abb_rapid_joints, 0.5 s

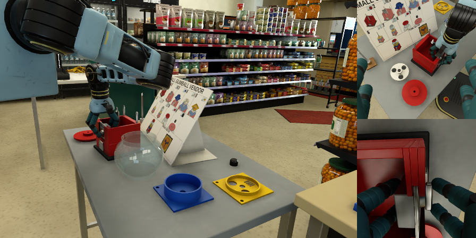R joints 69 2 -96 94 -116 82 105, 346 96 91, 6 4 -100, -98 19 -5, 34, tips 19 -25 130, 19 25 130, -19 26 131, -19 -24 131. L joints -12 52 55 125 -66 102 -124, 344 332 389, 38 -67 -63, -87 -49 0, 112, tips 19 66 131, 19 -66 131, -19 -66 131, -19 66 131. Torso joints 705. Base. Camera -136 -734 432, 70 65 -30, 69 -72 3
T_ROB_R: MoveAbsJ [68.6,2.1,-96.4,93.6,-115.8,82.3,105.3], vmax, fine, tool0;
T_ROB_R: g_MoveTo 33.9;
T_ROB_R: Set_thumb [18.5,-24.9,130.2];
T_ROB_R: Set_index [18.6,25.2,130.3];
T_ROB_R: Set_middle [-18.6,25.8,131.0];
T_ROB_R: Set_ring [-18.6,-24.4,130.6];
T_ROB_L: MoveAbsJ [-12.4,52.2,54.8,125.4,-66.5,101.7,-123.8], vmax, fine, tool0;
T_ROB_L: g_MoveTo 111.7;
T_ROB_L: Set_thumb [18.6,66.1,131.0];
T_ROB_L: Set_index [18.6,-66.1,131.0];
T_ROB_L: Set_middle [-18.6,-66.1,131.0];
T_ROB_L: Set_ring [-18.6,66.1,131.0];
Set_torso [705.2];
Set_base [0.0,0.0,0.0];

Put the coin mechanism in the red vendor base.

T_ROB_R: MoveAbsJ [69.2,-0.1,-97.0,90.8,-113.9,83.9,100.7], vmax, fine, tool0;
T_ROB_R: g_MoveTo 19.5;
T_ROB_R: Set_thumb [18.5,-8.8,126.2];
T_ROB_R: Set_index [18.1,-1.3,120.0];
T_ROB_R: Set_middle [-19.6,-0.4,121.0];
T_ROB_R: Set_ring [-19.6,0.2,121.7];
T_ROB_L: MoveAbsJ [-12.3,52.2,54.8,125.3,-66.4,101.7,-123.8], vmax, fine, tool0;
T_ROB_L: Set_ring [-18.6,66.2,131.0];
Set_base [0.2,-0.1,0.0];
